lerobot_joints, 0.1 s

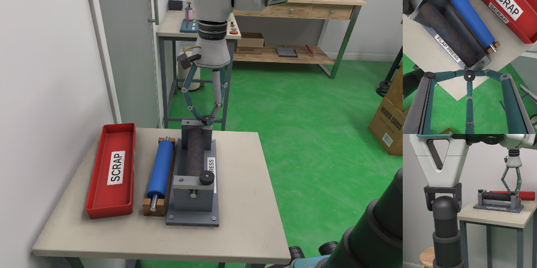R joints 59 58 -69 127 73 -95 145, 465 -237 111, 0 0 -100, 17 -98 0, 24, tips 0 -20 199, 14 10 199, -16 8 199. Torso joints 451. Camera 569 295 468, -14 -79 -60, -99 14 3
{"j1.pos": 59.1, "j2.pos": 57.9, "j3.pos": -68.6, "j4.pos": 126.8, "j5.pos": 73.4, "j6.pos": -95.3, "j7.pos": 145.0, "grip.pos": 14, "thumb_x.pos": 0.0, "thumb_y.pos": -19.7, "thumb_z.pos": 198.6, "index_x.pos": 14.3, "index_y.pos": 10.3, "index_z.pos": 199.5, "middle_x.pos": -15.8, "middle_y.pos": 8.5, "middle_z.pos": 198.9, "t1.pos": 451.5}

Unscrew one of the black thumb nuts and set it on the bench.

{"j1.pos": 60.6, "j2.pos": 58.3, "j3.pos": -70.3, "j4.pos": 126.9, "j5.pos": 73.9, "j6.pos": -94.3, "j7.pos": 109.8, "grip.pos": 4, "thumb_x.pos": 0.0, "thumb_y.pos": -5.9, "thumb_z.pos": 194.5, "index_x.pos": -2.6, "index_y.pos": -1.6, "index_z.pos": 191.9, "middle_x.pos": 1.8, "middle_y.pos": -0.3, "middle_z.pos": 192.0, "t1.pos": 451.5}
